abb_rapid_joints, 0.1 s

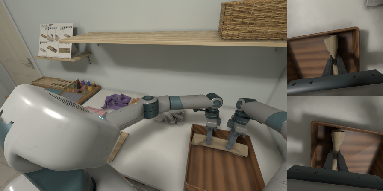R joints 100 26 -120 66 118 -80 -73, 699 -243 850, -21 4 -98, -95 -26 20, 15. L joints 83 -8 -83 47 91 -90 -20, 672 -144 850, -16 -13 -98, 95 26 -19, 14. Torso joints 642. Base. Camera 53 -182 1533, 65 53 -54, 59 -80 -7
T_ROB_R: MoveAbsJ [99.6,26.4,-119.8,65.9,117.6,-79.8,-72.8], vmax, fine, tool0;
T_ROB_R: g_MoveTo 14.7;
T_ROB_L: MoveAbsJ [82.7,-7.9,-83.2,47.3,91.4,-89.7,-19.6], vmax, fine, tool0;
T_ROB_L: g_MoveTo 13.6;
Set_torso [642.4];
Set_base [0.0,0.0,0.0];

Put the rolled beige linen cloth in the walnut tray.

T_ROB_R: MoveAbsJ [99.0,25.2,-119.6,63.6,117.9,-81.0,-73.6], vmax, fine, tool0;
T_ROB_R: g_MoveTo 9.6;
T_ROB_L: MoveAbsJ [82.8,-8.4,-82.9,45.3,91.6,-89.9,-21.2], vmax, fine, tool0;
T_ROB_L: g_MoveTo 9.7;
Set_base [0.2,0.0,0.0];
